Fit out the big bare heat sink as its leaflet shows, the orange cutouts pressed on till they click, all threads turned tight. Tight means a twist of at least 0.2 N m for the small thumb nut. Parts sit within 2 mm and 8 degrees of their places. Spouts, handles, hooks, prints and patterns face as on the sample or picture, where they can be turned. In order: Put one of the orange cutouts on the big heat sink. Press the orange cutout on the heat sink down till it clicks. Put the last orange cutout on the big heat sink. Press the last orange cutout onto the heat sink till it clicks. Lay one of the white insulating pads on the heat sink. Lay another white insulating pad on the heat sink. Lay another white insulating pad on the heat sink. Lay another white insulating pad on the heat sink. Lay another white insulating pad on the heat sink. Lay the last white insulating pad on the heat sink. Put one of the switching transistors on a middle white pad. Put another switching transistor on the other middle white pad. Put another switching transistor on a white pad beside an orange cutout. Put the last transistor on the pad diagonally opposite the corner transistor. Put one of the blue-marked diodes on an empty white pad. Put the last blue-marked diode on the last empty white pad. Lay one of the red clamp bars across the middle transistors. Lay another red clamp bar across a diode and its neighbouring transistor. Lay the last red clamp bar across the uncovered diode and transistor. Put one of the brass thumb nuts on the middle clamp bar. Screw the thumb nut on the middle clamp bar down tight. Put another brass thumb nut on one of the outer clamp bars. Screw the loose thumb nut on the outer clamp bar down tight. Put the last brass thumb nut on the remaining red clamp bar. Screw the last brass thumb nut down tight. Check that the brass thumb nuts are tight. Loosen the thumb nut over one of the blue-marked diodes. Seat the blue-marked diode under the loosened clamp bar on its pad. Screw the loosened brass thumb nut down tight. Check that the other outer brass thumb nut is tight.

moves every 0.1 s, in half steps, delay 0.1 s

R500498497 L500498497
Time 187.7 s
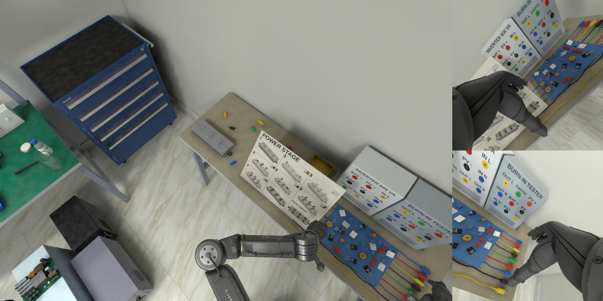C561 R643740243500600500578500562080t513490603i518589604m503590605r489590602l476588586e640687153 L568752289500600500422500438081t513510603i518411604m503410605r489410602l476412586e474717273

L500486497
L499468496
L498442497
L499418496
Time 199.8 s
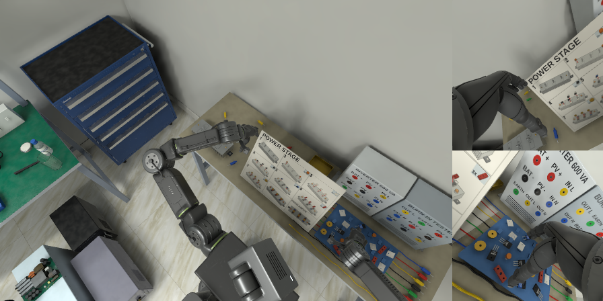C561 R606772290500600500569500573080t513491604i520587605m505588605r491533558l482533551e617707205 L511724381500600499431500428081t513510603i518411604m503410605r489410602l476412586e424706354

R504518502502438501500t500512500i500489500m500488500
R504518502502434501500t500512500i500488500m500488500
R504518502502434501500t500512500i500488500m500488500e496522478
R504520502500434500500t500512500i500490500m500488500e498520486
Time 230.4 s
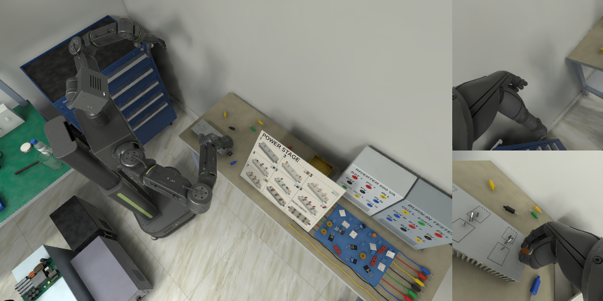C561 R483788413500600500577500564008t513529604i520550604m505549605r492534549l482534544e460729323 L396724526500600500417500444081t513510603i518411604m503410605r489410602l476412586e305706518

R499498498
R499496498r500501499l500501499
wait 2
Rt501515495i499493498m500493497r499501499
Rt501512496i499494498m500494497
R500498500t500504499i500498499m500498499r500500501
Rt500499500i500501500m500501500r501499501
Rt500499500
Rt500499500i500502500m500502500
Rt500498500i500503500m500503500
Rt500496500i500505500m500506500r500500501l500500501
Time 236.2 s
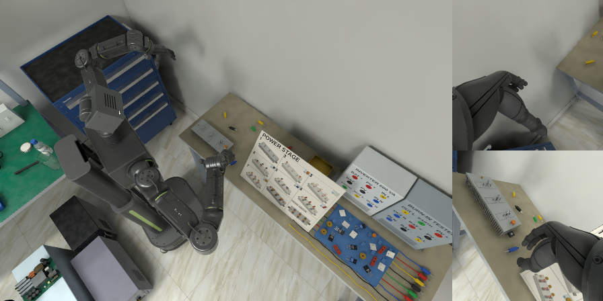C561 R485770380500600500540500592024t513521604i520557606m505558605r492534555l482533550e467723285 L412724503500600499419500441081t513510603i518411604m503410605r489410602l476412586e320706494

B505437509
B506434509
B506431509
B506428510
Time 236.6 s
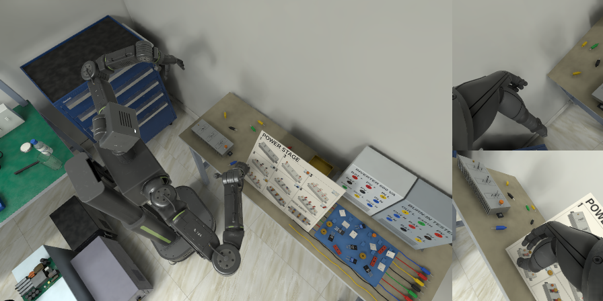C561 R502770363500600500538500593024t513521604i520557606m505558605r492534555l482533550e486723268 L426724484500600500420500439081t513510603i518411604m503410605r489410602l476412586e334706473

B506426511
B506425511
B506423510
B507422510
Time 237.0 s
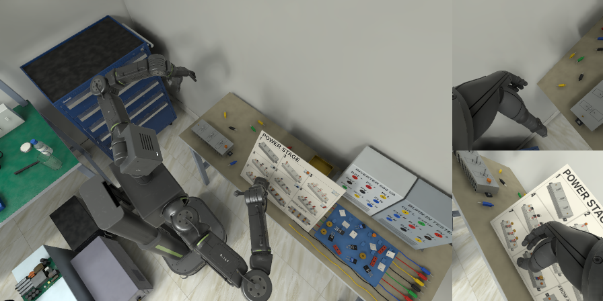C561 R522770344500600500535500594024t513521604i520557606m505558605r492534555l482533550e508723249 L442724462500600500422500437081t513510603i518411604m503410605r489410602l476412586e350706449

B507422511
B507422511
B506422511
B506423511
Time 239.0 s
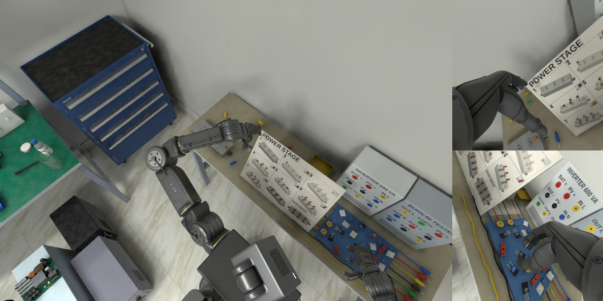C561 R607770274500600500524500597024t513521604i520557606m505558605r492534555l482533550e607723177 L514724382500600500430500428081t513510603i518411604m503410605r489410602l476412586e426706357

B501494501
hold
hold
hold
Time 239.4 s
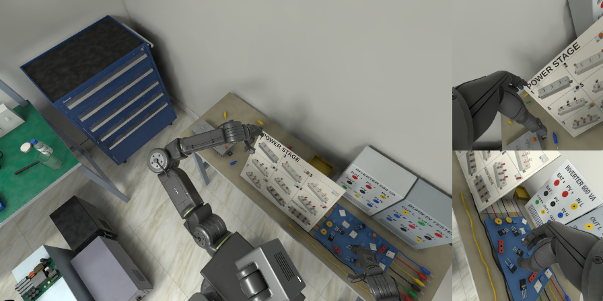C561 R608770273500600500523500597024t513521604i520557606m505558605r492534555l482533550e610723175 L515724381500600500430500428081t513510603i518411604m503410605r489410602l476412586e428706355

hold
hold
hold
hold
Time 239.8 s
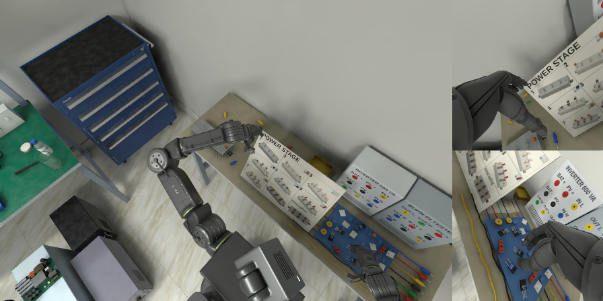C561 R608770273500600500524500597024t513521604i520557606m505558605r492534555l482533550e609723175 L515724381500600500430500428081t513510603i518411604m503410605r489410602l476412586e428706355

R502500501i500501500
R515506510500502500500t500498500i500502500m500501500
R534516521500506500500
R563530540500510500500t500499500m500501500
R588542557500512500500
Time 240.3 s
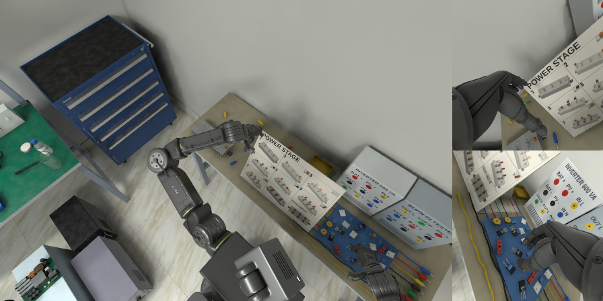C561 R610771274500600500524500597025t513520604i520558606m505558605r492534555l482533550e611723177 L515724381500600500430500428081t513510603i518411604m503410605r489410602l476412586e428706355

R610552571500516500500
R622558579501518498500
R620556578501518498500
R610552571501516498500e529522590
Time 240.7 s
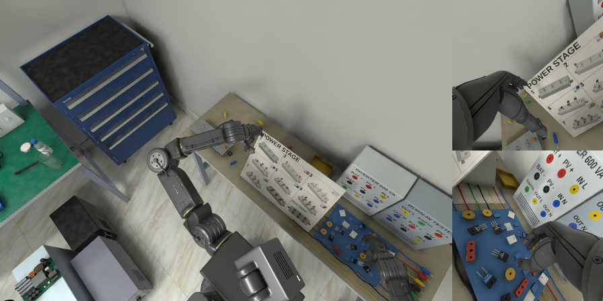C561 R627780285499600500532501595027t513520604i520559606m505559605r492534555l482533550e617727189 L515724381500600500430500428081t513510603i518411604m503410605r489410602l476412586e428706355

R586540556501512498500e521514575
R563528540502510496500
R534514521
hold
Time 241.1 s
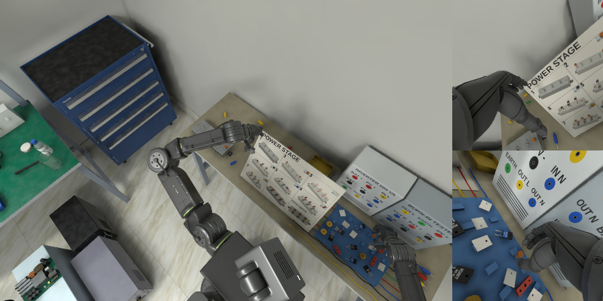C561 R642787295499600499539501592027t513520604i520559606m505559605r492534555l482533550e621730202 L515724381500600500430500428081t513510603i518411604m503410605r489410602l476412586e428707355

hold
R501500498
hold
hold
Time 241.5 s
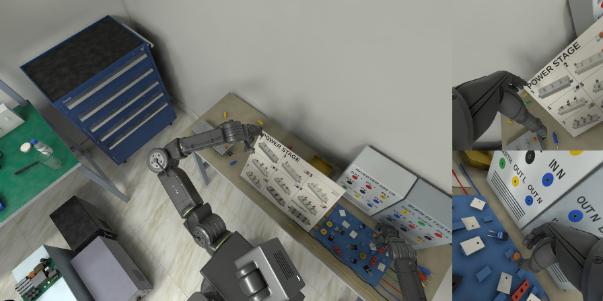C561 R645788297500600500541500591027t513520604i520559606m505559605r492534555l482533550e621730204 L515724381500600500430500428081t513510603i518411604m503410605r489410602l476412586e428707355

R501506498
R501516498
R501526498
R501532498
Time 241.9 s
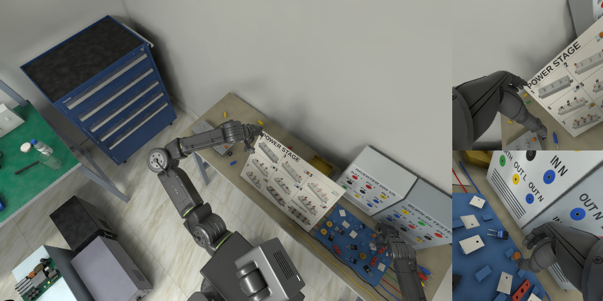C561 R646790297500600500541500591027t513520604i520559606m505559605r492534555l482533550e621730204 L515724381500600499430500428081t513510603i518411604m503410605r489410602l476412586e428706355

R500530500
R500528500
R500520500500500500500
R498514499
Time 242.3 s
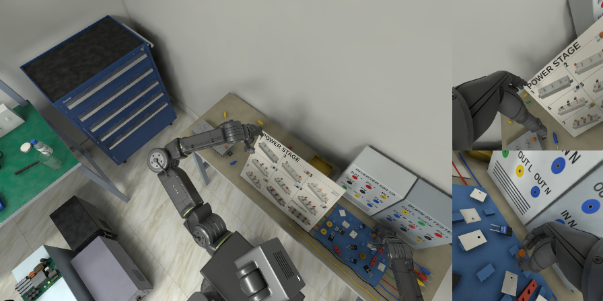C561 R646795297500600500541500591027t513520604i520559606m505559605r492534555l482533550e621733205 L515724381500600500430500428081t513510603i518411604m503410605r489410602l476412586e428706355

hold
R499502497
hold
Rt500502500i500496500m500497500
Rt500508500i500494500m500492500
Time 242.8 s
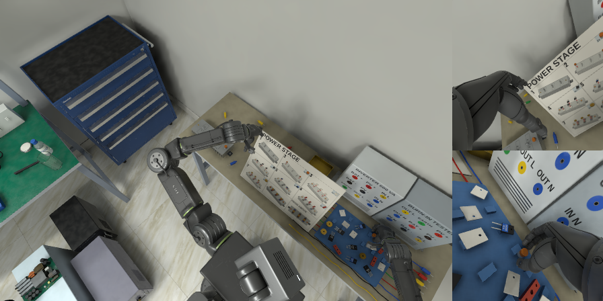C561 R646797297500600500541500591027t513520604i520559606m505559605r492534555l482533550e621733205 L515724381500600500430500428081t513510603i518411604m503410605r489410602l476412586e428706355

Rt500510500i500494500
Rt500504500i500494500m500495500
Rt500504500i500494500m500496500
Rt500503499i500497499m500498499
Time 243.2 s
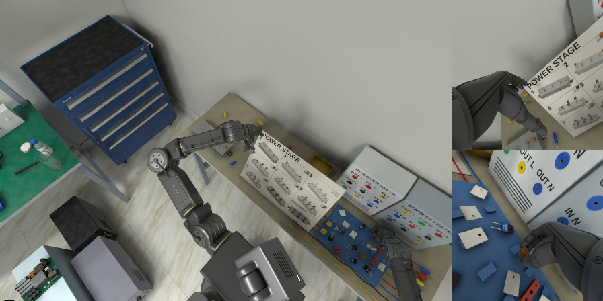C561 R646797297500600500541500591012t513527604i520552606m505552605r492534555l482533550e621733205 L515724381500600499430500428081t513510603i518411604m503410605r489410602l476412586e428706355

Rt501512496i499495498m500495498r500500498l501500499
Rt502520492i498492496m499492495l501500498
Rt503520491i498491496m499491495r500500497
Rt503520492i498489496m499490495l500500498
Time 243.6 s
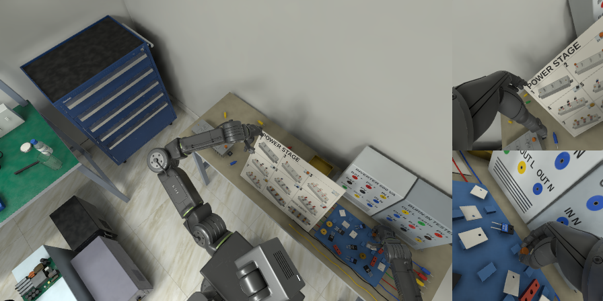C561 R646797297500600500541500591008t513529604i520550605m505550605r492534554l482533549e621733205 L515724381500600499430500428081t513510603i518411604m503410605r489410602l476412586e428706355

Rt502519493m500490496r500500498l500500498
R498496499t502518493r500500498
R498492499r500500498l501501498
R498486499
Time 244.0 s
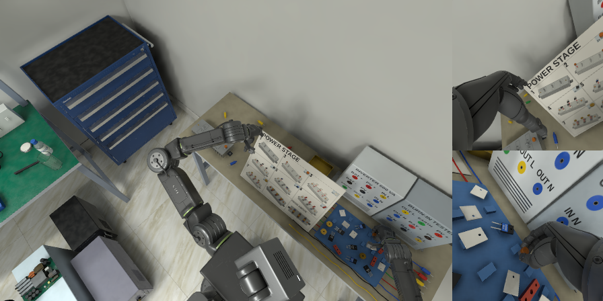C561 R646797297500600500541500591007t513530604i520550605m505549605r492534551l482533546e621733205 L515724381500600500430500428081t513510603i518411604m503410605r489410602l476412586e428706355

R498480499t502519492r500500498l500500498
R498466499
R498452499
R497432496r500501499l500501499
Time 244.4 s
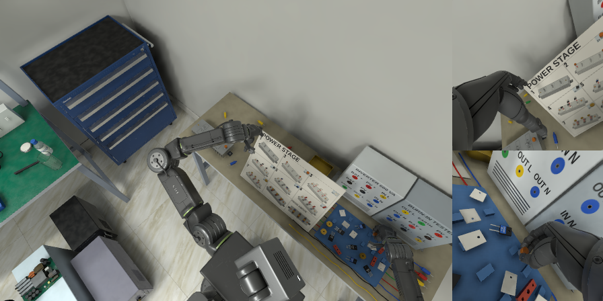C561 R646794297500600500541500591007t513530604i520550605m505549605r492534549l482533544e621732205 L515724381500600500430500428081t513510603i518411604m503410605r489410602l476412586e428706355

R491422491
R479426479
R463440462r499501499l500501499
R443454440
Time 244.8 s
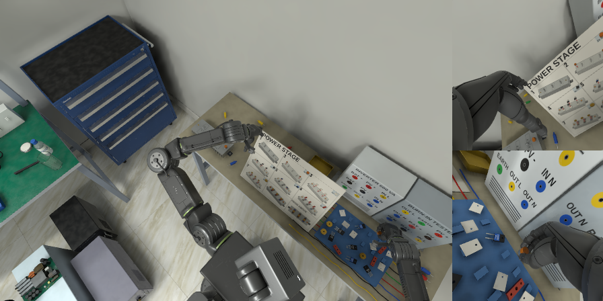C561 R645782296500600500541500591007t513530604i520550605m505549605r492534548l482534543e621729202 L515724381500600499430500428081t513510603i518411604m503410605r489410602l476412586e428706355

R427464423
R413470410
R409470405
R407472404
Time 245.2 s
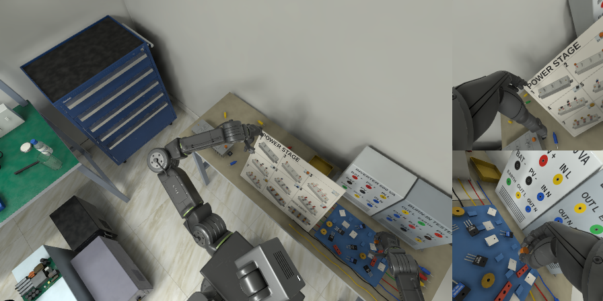C561 R634775285501600500541499591007t513530604i520550605m505549605r491535547l482535543e617726189 L515724381500600499430500428081t513510603i518411604m503410605r489410602l476412586e428707355

R411472409
R423476421
R439482438
R461490462
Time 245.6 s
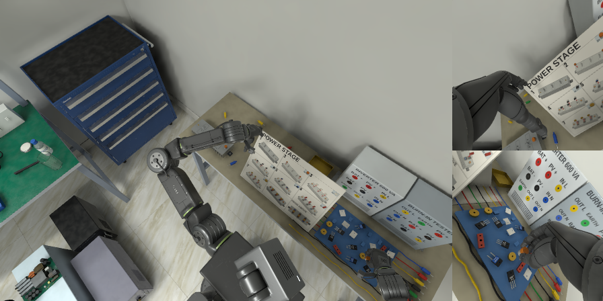C561 R620770270501600501541499591007t513530604i520550605m505549605r491535547l482535543e608723173 L515724381500600499430500428081t513510603i518411604m503410605r489410602l476412586e428706355

hold
R494498495
hold
hold
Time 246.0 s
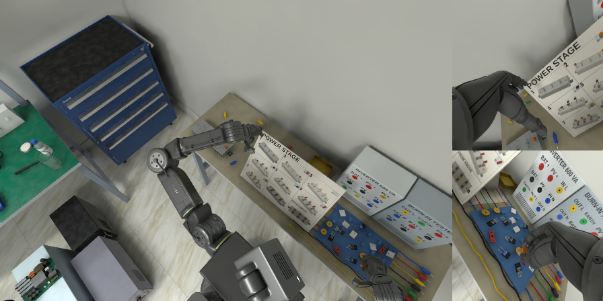C561 R615769265500600500541500591007t513530604i520550605m505549605r491535547l482535543e604722169 L515724381500600499430500428081t513510603i518411604m503410605r489410602l476412586e428706355

hold
B500503500
B500508499
B499514498
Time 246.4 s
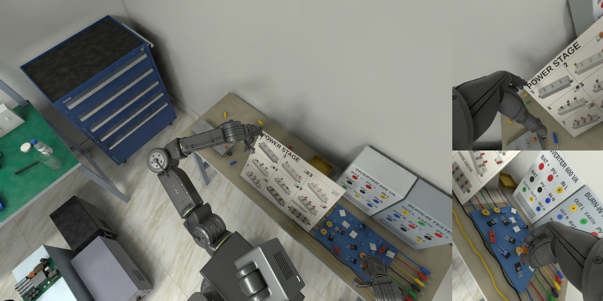C561 R615769265500600500541500591007t513530604i520550605m505549605r491535547l482535543e604722169 L515724381500600500430500428081t513510603i518411604m503410605r489410602l476412586e428706355

R495498502 B498519497
B498525496
B498531495
B498537494
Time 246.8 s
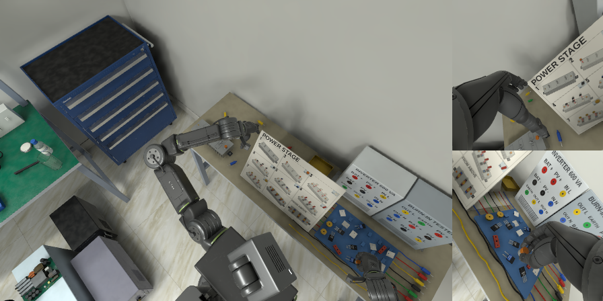C561 R609769269500600500542500591007t513530604i520550605m505549605r491535547l482535543e598722172 L511724385500600500430500429081t513510603i518411604m503410605r489410602l476412586e423706360

B497542494
B497546493
B497551492
B497555492
